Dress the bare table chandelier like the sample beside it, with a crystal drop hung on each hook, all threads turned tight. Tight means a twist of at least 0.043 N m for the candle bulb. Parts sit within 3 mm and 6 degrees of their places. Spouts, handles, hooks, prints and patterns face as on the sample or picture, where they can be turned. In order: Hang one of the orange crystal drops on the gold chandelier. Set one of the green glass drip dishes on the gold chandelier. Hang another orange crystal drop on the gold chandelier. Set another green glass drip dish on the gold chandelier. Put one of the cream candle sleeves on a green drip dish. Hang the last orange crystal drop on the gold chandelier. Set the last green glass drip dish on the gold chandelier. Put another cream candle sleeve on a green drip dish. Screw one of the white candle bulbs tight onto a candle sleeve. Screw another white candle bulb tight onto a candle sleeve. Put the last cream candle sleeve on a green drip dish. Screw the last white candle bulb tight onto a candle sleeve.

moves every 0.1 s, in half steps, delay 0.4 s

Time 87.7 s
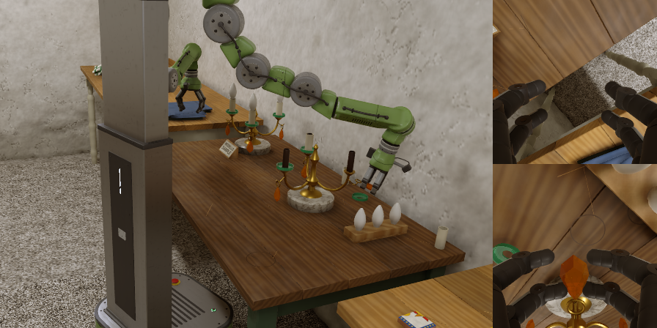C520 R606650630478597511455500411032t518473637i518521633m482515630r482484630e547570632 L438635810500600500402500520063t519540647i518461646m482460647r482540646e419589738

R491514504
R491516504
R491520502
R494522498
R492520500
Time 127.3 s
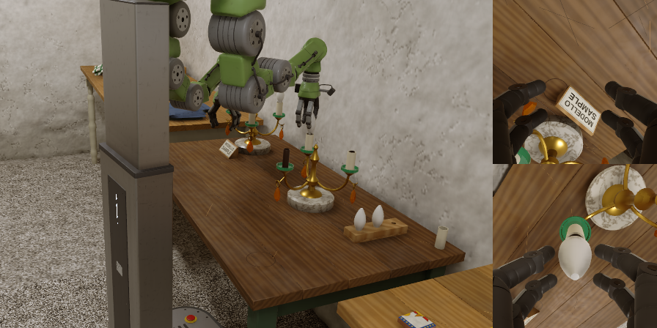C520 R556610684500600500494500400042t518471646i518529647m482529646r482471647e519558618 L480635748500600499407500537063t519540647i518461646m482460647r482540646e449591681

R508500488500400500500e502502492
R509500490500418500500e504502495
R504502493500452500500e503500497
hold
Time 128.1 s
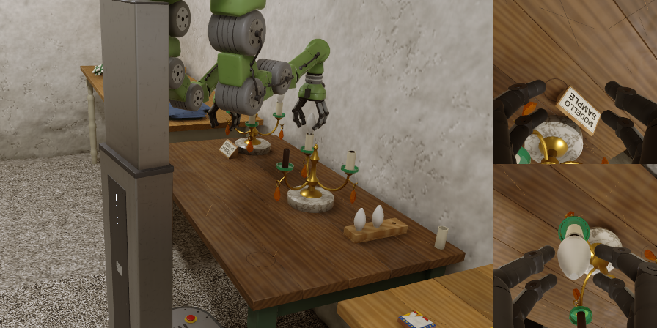C520 R558611680500600500587500451042t518471646i518529647m482529646r482471647e518559614 L480635748500600500407500536063t519540647i518461646m482460647r482540646e449592681

Rt500505500i500494500m500495500r500506500
Rt500511500i500489500m500489500r500511500
Rt500503499i500495499m500495499r500505499
Rt500506498i500491497m500491497r500509497
Rt500506497i500490496m500492497r500508496
Rt500508498i500489497m500492498r500509497
R496498499500514500500r500505499
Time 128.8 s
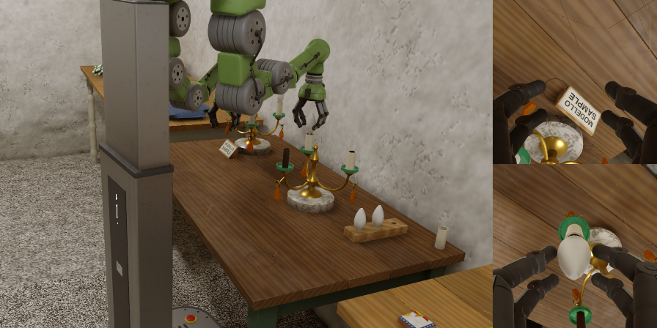C520 R558611680500600500587500451032t518476647i518524647m482523647r482477647e518559614 L480635748500600500407500536063t519540647i518461646m482460647r482540646e449592681

R493498502500542500500
R490498506500570500500
R489498509500594500500
R490498512500606500500
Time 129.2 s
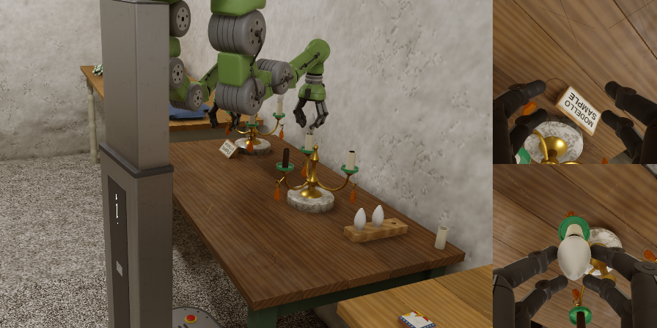C520 R558611680500600500586500450030t518477646i518523646m482514644r482486643e518559614 L480635748500600500407500536063t519540647i518461646m482460647r482540646e449592681

R494500515500610500500
R496500513500610500500
R500498515501612498500
R504500514501612498500
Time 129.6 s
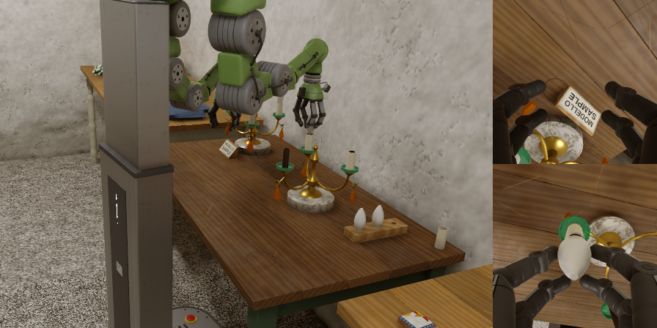C520 R557611682500600500545500411030t518477646i518523646m482513643r482487643e518562617 L480635748500600500407500536063t519540647i518461646m482460647r482540646e449592681

R507500512500612500500
R509500511500610500500
R512500508500610500500
R513500504500610500500
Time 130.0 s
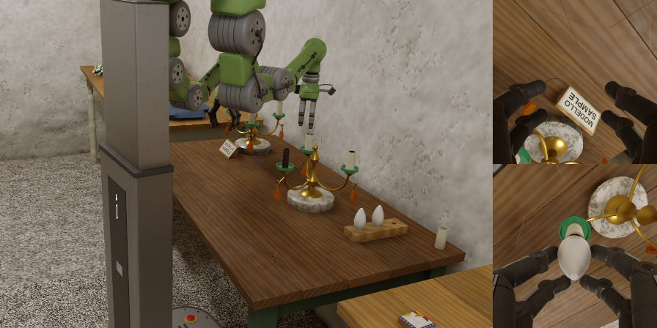C520 R557611686500600500455500411030t518477646i518523646m482513643r482487643e520566620 L480635748500600500407500536063t519540647i518461646m482460647r482540646e449592681

R516500502500610500500
R515498498500610500500
R516498494501612498500
R515500492501612498500
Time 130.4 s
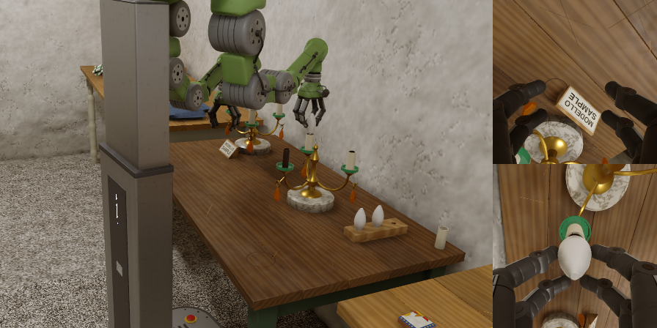C520 R559611688499600500407499464030t518477646i518523646m482513643r482487643e522569624 L480635748500600500407500536063t519540647i518461646m482460647r482540646e449592680

R511500489500610500500
R511500484500610500500
R507500483500610500500
R503500482500612500500
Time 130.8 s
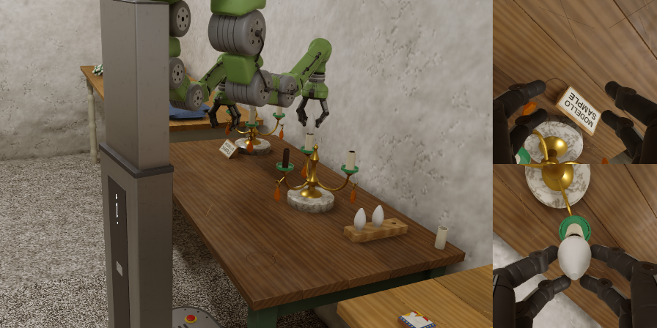C520 R563611688500600500411500545030t518477646i518523646m482513643r482487643e525572625 L480635748500600500407500536063t519540647i518461646m482460647r482540646e449592680

R501500482500612500500
R497500481500610500500
R495500482499610502500
R492500485499600502500
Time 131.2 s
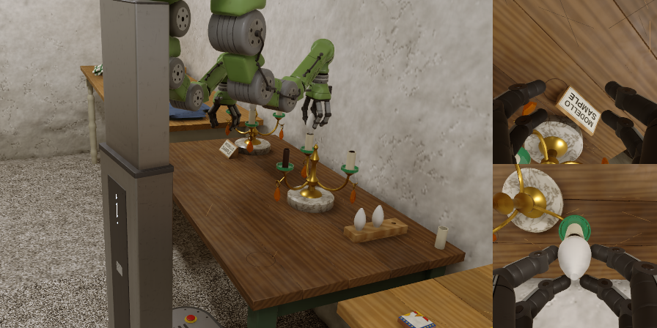C520 R565611685500600500474500596030t518477646i518523646m482513643r482487643e526575623 L480635748500600500407500536063t519540647i518461646m482460647r482540646e449592680

R491500487500582500500
R492500492500556500500
R495500495500526500500
hold
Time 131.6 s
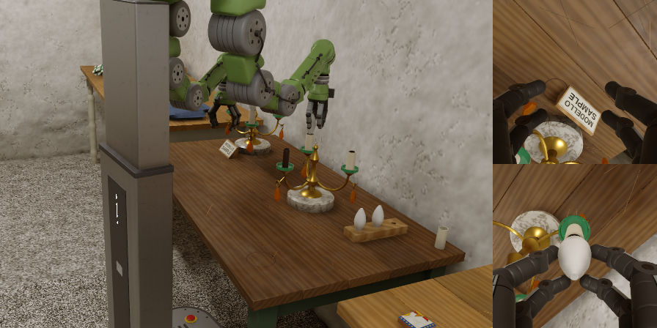C520 R564611681500600500553500585030t518477646i518523646m482513643r482487643e525576621 L480635748500600500407500536063t519540647i518461646m482460647r482540646e449592680

hold
hold
hold
hold
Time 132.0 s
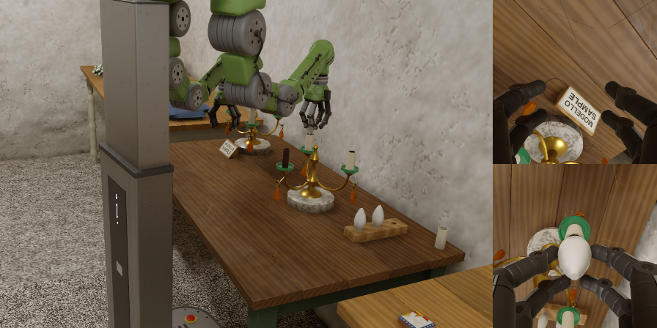C520 R563611680500600500579500562030t518477646i518523646m482513643r482487643e524577620 L480635748500600500407500536063t519540647i518461646m482460647r482540646e449592680

R499498498
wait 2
R501498498500484500500t500504499i500495499e499490498 Le500502500
R502498501500462500500t500501500i500500501e499480498 Le500504500
R505500505502430501500t500499500i500501500m500501500r500499500
R506500510502402501500t500498500i500501499m500502500r500498500
R506500514501390498500t500497500i500502499m500503500r500497500
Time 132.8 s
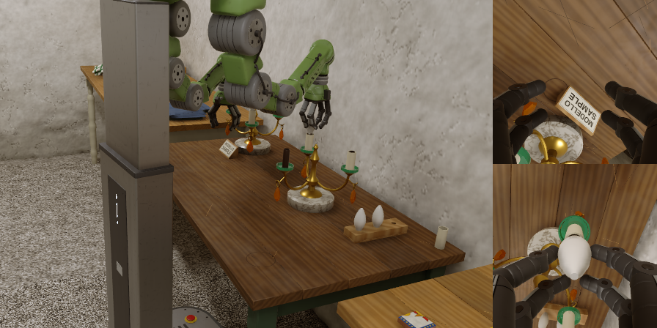C520 R564611680500600500575500566030t518477646i518524646m482513643r482487643e524576620 L480635748500600500407500536063t519540647i518461646m482460647r482540646e449592681

R502500515501388498500t500496500i500502499m500504500r500496500
R498500514500388500500t500496500i500504500m500510502r500490502
R494498515500388500500i500503500m500511502r500489502
R492498512500388500500m500510502r500490502
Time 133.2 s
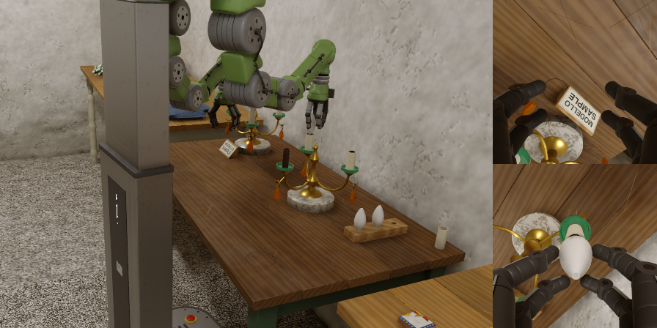C520 R565611682500600500520500598035t518475646i518526646m482514643r482486643e525571621 L480635748500600500407500536063t519540647i518461646m482460647r482540646e449592681

R489500511502388501500r500493501
R485500508502388501500m500504501r500496501
R482500505501386498500
R483500501501388498500
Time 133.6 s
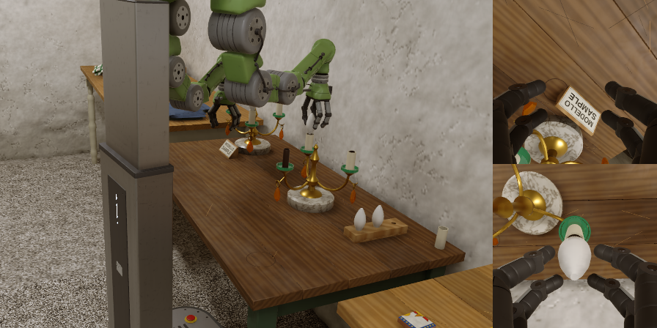C520 R564611686500600500439500580042t518471646i518529646m482525645r482475645e524567623 L480635748500600500407500536063t519540647i518461646m482460647r482540646e449592681

R482500497500388500500
R483500493500390500500
R483500493500388500500
R484500489500386500500
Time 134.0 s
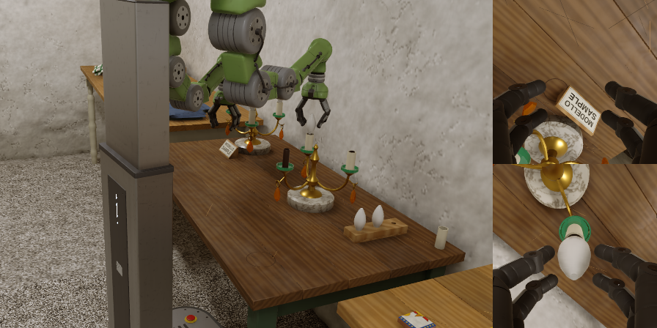C520 R561611688500600500400500507042t518471646i518529646m482528646r482472646e522564623 L480635748500600500407500536063t519540647i518461646m482460647r482540646e449592681

R485500486500388500500
R490500483500388500500
R493500479500388500500
R497500481500388500500
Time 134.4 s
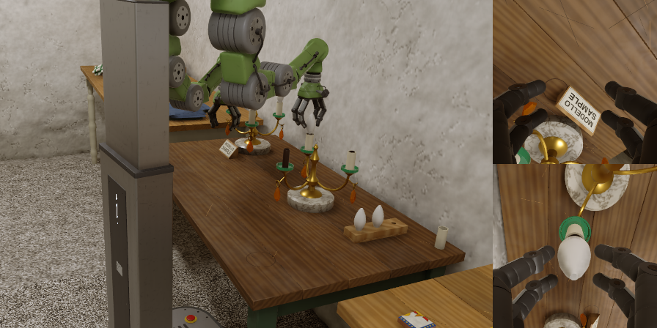C520 R558611687500600500428500430042t518471646i518529646m482528646r482472646e520561620 L480635748500600500407500536063t519540647i518461646m482460647r482540646e449592681

R501500482500388500500
R505500483500388500500e499502487
R507500483500390500500e501508490
R508500486500402500500e502506492
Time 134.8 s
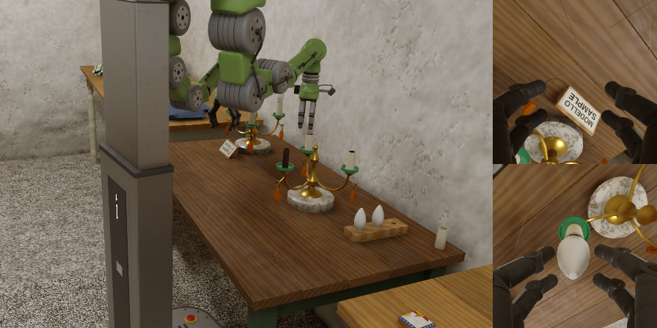C520 R556611683500600500505500400042t518471646i518529646m482528646r482472646e518558617 L480635748500600500407500536063t519540647i518461646m482460647r482540646e449592681

R510498488500420500500
R504500493500452500500
hold
hold
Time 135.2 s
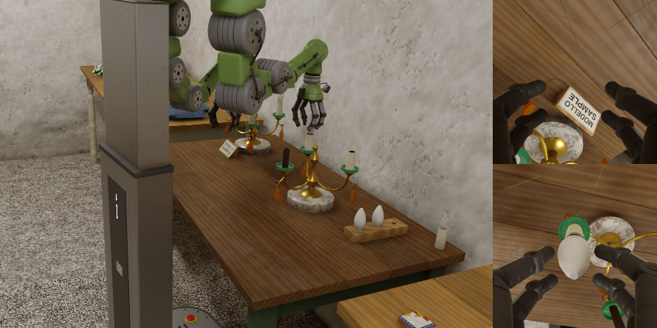C520 R558611680500600500575500434042t518471646i518529646m482528646r482472646e518558615 L480635748500600500407500537063t519540647i518461646m482460647r482540646e449592681

R499500498500500500500
hold
Rt500502500i500498500m500498500r500502500
Rt500508500i500492500m500492500r500508500
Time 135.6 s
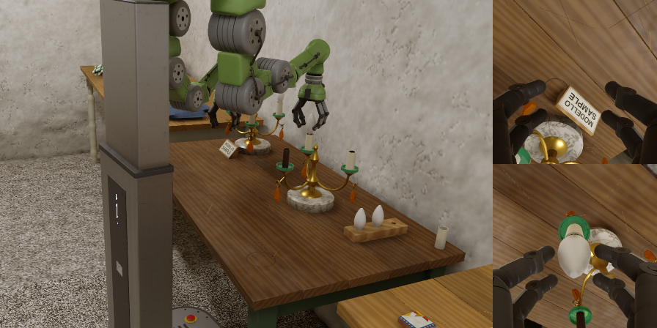C520 R558611679500600500587500451042t518471646i518529646m482528646r482472646e518558614 L480635748500600500407500536063t519540647i518461646m482460647r482540646e449593681

Rt500503500i500498500m500499500r500501500
Rt500504499i500494499m500494499r500506499
Rt500507498i500490497m500490497r500510497
Rt500508498i500489497m500488497r500511497
R499500498500504500500
R496500501500528500500t500507498i500490497r500505499
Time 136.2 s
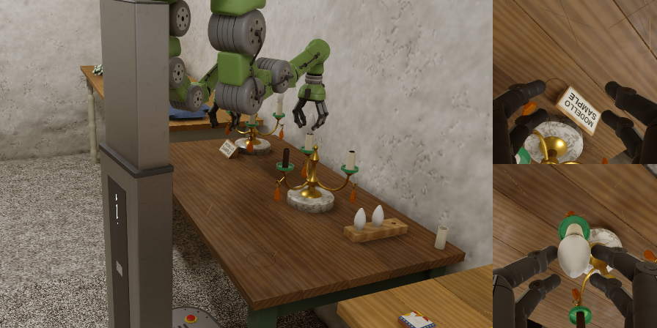C520 R558611679500600500587500451033t518476647i518525646m482525646r482475646e518558614 L480635748500600500407500536063t519540647i518461646m482460647r482540646e449593681

R493500504500556500500i500490498
R490500507500582500500
R489502511500602500500
R492502514500610500500
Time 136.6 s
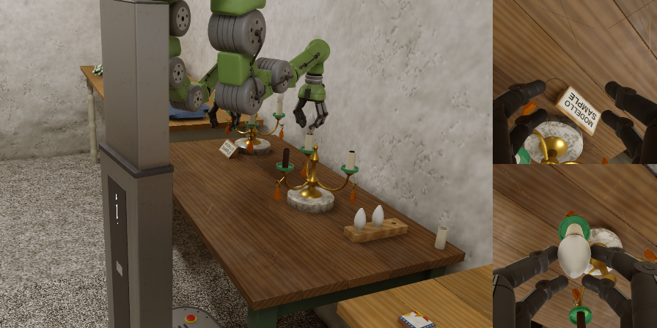C520 R558611679500600500585500448029t518477646i518523646m482514643r482486643e518558614 L480635748500600500407500536063t519540647i518461646m482460647r482540646e449593681

R496502515500612500500
R500502515500612500500
R502502515500610500500
R506502514500610500500
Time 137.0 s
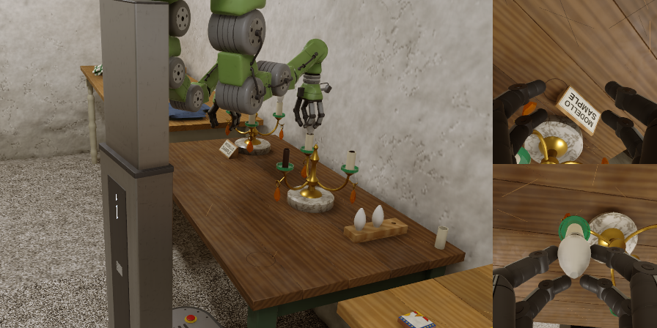C520 R556611682500600500536500407029t518477646i518522646m482513643r482488643e518562617 L480635748500600500407500536063t519540647i518461646m482460647r482540646e449593681

R509500511500612500500
R512500508500612500500
R515502506501610498500
R516502502501610498500
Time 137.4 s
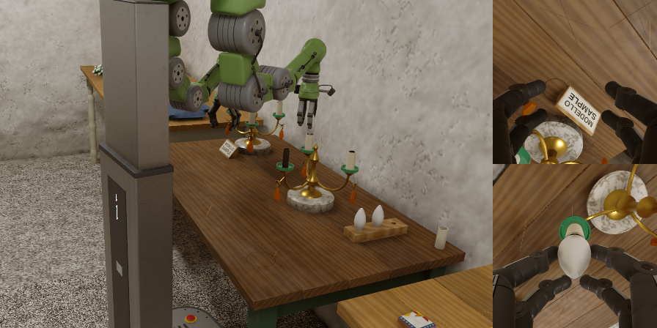C520 R556611686500600500455500411029t518477646i518522646m482513643r482488643e520565621 L480635748500600500407500536063t519540647i518461646m482460647r482540646e449593681

R517502499502612501500
R516502494502612501500
R515502492500610500500
R513502489500610500500
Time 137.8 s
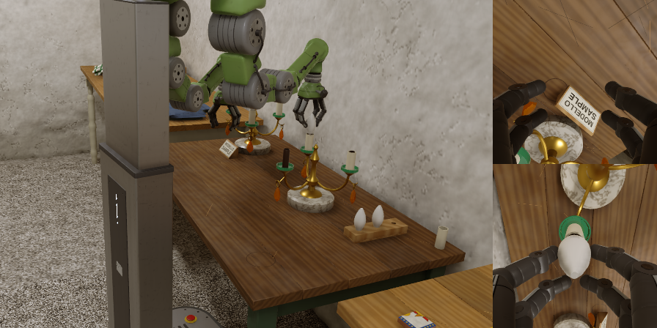C520 R559611688500600500404500473029t518477646i518522646m482513643r482488643e522568624 L480635748500600500407500536063t519540647i518461646m482460647r482540646e449593681

R510500486500610500500
R509502484500612500500e504506493
R505502481500610500500
R501502480500610500500
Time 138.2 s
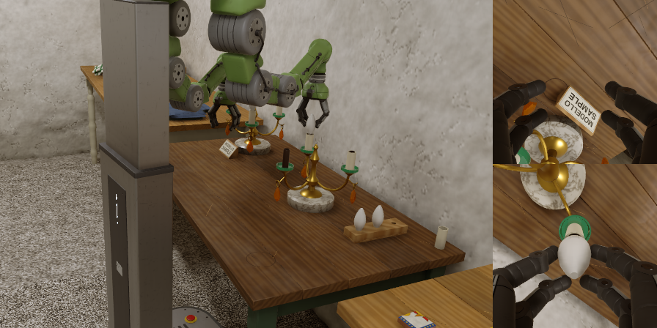C520 R563611687500600500416500554029t518477646i518522646m482513643r482488643e525571624 L480635748500600500407500536063t519540647i518461646m482460647r482540646e449593681

R499502481500610500500
R495502482500610500500
R490502483500608500500
R489502487500594500500
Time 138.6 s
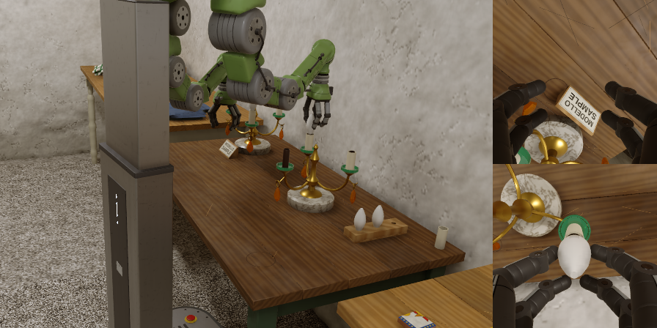C520 R565611684500600500484500599029t518478646i518523646m482513643r482488643e525574622 L480635748500600500407500536063t519540647i518461646m482460647r482540646e449592681

R491502489500570500500
R493502494499538502500
R497502497499514502500
R499500498500502500500
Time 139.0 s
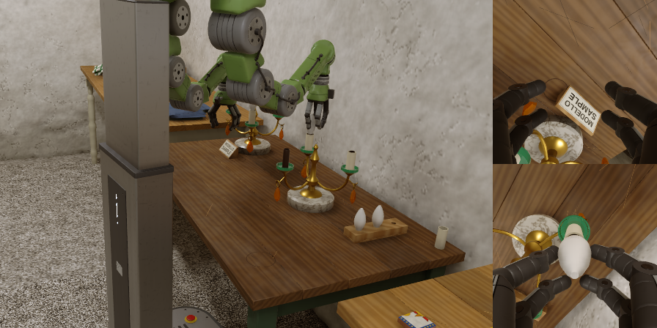C520 R564611681500600500561500580029t518478646i518523646m482513643r482488643e524577620 L480635748500600500407500536063t519540647i518461646m482460647r482540646e449592681

hold
R498500499500496500500t500505499i500492498
R500500500500482500500t500502499i500497499e500490500 Le500502500
R501502502500462500500t500499500i500501500m500501500r500499500
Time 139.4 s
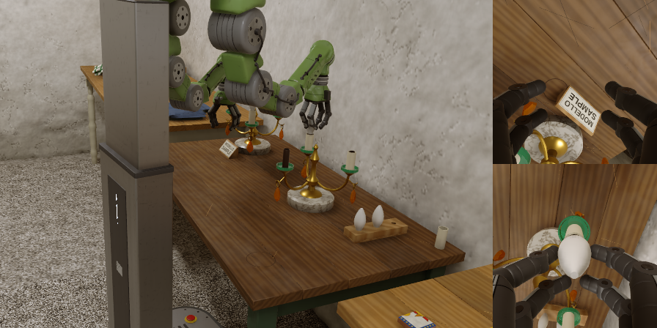C520 R563611680500600500579500562029t518478646i518523646m482513643r482488643e524577620 L480635748500600500407500536063t519540647i518461646m482460647r482540646e449592681

R504502507500432500500t500499500i500501500m500502500r500498500
R507500512501404498500t500498500i500502500m500503500r500497500
R504500514501390498500t500497500i500502500m500503500r500497500
R502498515500388500500t500495500i500505500m500508501r500492501
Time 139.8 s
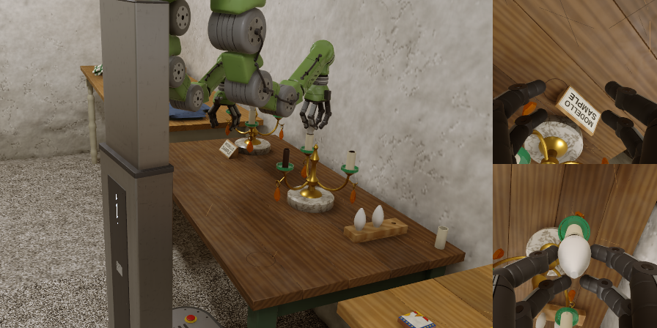C520 R564611680500600500572500569030t518477646i518523646m482513643r482488643e524576620 L480635748500600500407500537063t519540647i518461646m482460647r482540646e449592681

R498498514500388500500t500495500i500504500m500510502r500489502
R496498513501388498500t500498500m500510502r500489502
R492500512501388498500m500508502r500492502
R489500511502388501500r500495501
